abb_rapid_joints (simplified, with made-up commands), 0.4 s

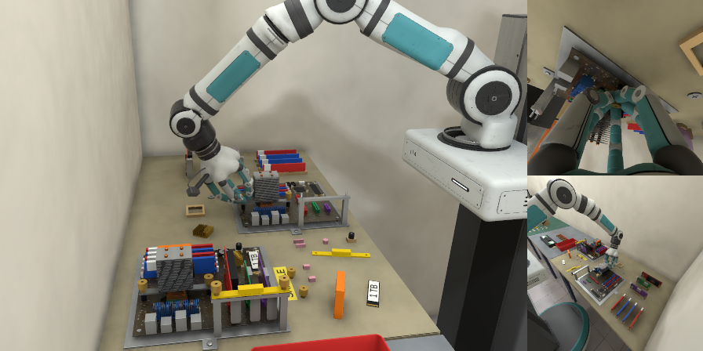R joints 15 53 81 -16 74 98, 533 -193 850, -51 -14 -85, -18 -95 26, 14, tips 0 -10 146, 11 -4 144, 10 15 145, -9 15 149, -12 -4 148. Torso joints 673. Base. Camera 682 844 1332, -18 -91 -38, -98 19 1
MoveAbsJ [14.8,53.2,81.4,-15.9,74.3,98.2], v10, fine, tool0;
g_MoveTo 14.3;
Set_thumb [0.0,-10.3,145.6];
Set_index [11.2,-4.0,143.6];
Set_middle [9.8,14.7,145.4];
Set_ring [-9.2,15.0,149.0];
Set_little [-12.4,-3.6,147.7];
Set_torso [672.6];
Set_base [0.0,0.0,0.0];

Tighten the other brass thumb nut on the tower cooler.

MoveAbsJ [14.7,53.3,81.1,-16.2,74.3,147.9], v10, fine, tool0;
g_MoveTo 0.4;
Set_thumb [-1.0,0.3,139.5];
Set_index [9.3,-2.6,143.4];
Set_middle [5.2,10.4,142.5];
Set_ring [0.1,-2.3,138.1];
Set_little [2.0,0.5,139.1];
Set_base [0.2,-0.1,0.0];
